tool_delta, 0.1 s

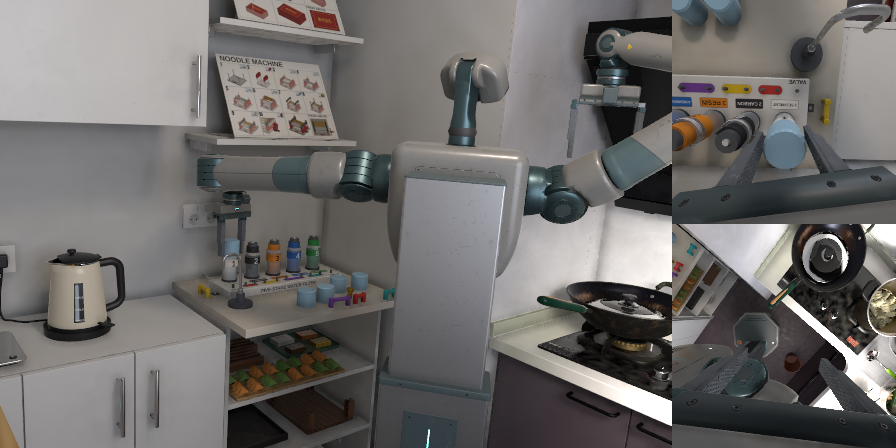R 648 82 1476, 0 100 0, 94 0 -35, 128. L -326 518 2013, 0 100 0, -67 0 -74, 70. Base. Camera 651, 1 19 98, 100 -6 0

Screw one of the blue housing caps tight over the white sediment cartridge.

R500500500 L500500500500500433500 B500500500
